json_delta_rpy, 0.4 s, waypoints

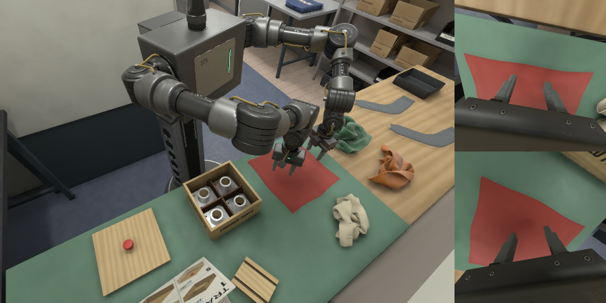R 491 -15 921, 0 0 -100, -94 -33 0, 55. L 550 185 887, -1 0 -100, 92 -39 -1, 55. Base. Camera 613 -567 1639, -37 52 -77, 78 62 4

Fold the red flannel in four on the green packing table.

{"right": {"position": {"x": -9.2, "y": -24.7, "z": -25.2}, "rotation": {"roll": 0.1, "pitch": 0.1, "yaw": -27.9}}, "left": {"position": {"x": 10.8, "y": -0.6, "z": -25.7}, "rotation": {"roll": 0.1, "pitch": -0.7, "yaw": 4.1}}}
